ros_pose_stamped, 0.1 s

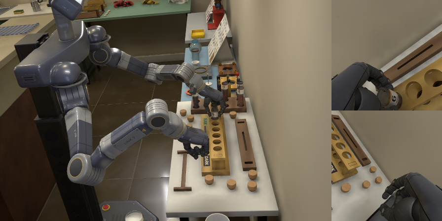R 511 -381 217, 0 0 -100, 91 40 0, 0, tips 17 47 121, 21 73 125, 5 33 83, -10 40 66, -21 39 59. L 592 59 114, 2 1 -100, -100 -2 -2, 25, tips 16 -25 125, 24 -65 125, 6 -65 126, -10 -43 56, -22 -42 51. Base. Camera 553 -1297 929, -11 86 -50, 99 7 -11
right_pose: {position: {x: 0.5115, y: -0.3806, z: 0.2171}, orientation: {x: 0.546, y: 0.838, z: 0.001, w: 0.001}}
right_gripper: {position: 0.0000}
right_thumb: {thumb_x: 0.0172, thumb_y: 0.0474, thumb_z: 0.1214}
right_index: {index_x: 0.0213, index_y: 0.0728, index_z: 0.1254}
right_middle: {middle_x: 0.0049, middle_y: 0.0328, middle_z: 0.0828}
right_ring: {ring_x: -0.0096, ring_y: 0.0403, ring_z: 0.0659}
right_little: {little_x: -0.0211, little_y: 0.0389, little_z: 0.0594}
left_pose: {position: {x: 0.5924, y: 0.0585, z: 0.1137}, orientation: {x: -0.714, y: 0.700, z: -0.002, w: 0.012}}
left_gripper: {position: 0.0254}
left_thumb: {thumb_x: 0.0156, thumb_y: -0.0249, thumb_z: 0.1246}
left_index: {index_x: 0.0236, index_y: -0.0650, index_z: 0.1253}
left_middle: {middle_x: 0.0063, middle_y: -0.0655, middle_z: 0.1256}
left_ring: {ring_x: -0.0101, ring_y: -0.0432, ring_z: 0.0558}
left_little: {little_x: -0.0220, little_y: -0.0416, little_z: 0.0507}
base: {forward: 0.0000, left: 0.0000, turn_left: 0.000}

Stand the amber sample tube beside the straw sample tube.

right_pose: {position: {x: 0.5116, y: -0.3806, z: 0.2171}, orientation: {x: 0.546, y: 0.838, z: 0.001, w: 0.001}}
right_gripper: {position: 0.0005}
right_thumb: {thumb_x: 0.0151, thumb_y: 0.0479, thumb_z: 0.1205}
right_index: {index_x: 0.0212, index_y: 0.0726, index_z: 0.1254}
right_middle: {middle_x: 0.0053, middle_y: 0.0329, middle_z: 0.0825}
right_ring: {ring_x: -0.0096, ring_y: 0.0405, ring_z: 0.0659}
right_little: {little_x: -0.0209, little_y: 0.0388, little_z: 0.0594}
left_pose: {position: {x: 0.5922, y: 0.0585, z: 0.1140}, orientation: {x: -0.714, y: 0.700, z: -0.002, w: 0.012}}
left_gripper: {position: 0.0272}
left_thumb: {thumb_x: 0.0156, thumb_y: -0.0228, thumb_z: 0.1246}
left_index: {index_x: 0.0237, index_y: -0.0662, index_z: 0.1252}
left_middle: {middle_x: 0.0063, middle_y: -0.0676, middle_z: 0.1256}
left_ring: {ring_x: -0.0102, ring_y: -0.0434, ring_z: 0.0557}
left_little: {little_x: -0.0217, little_y: -0.0416, little_z: 0.0506}
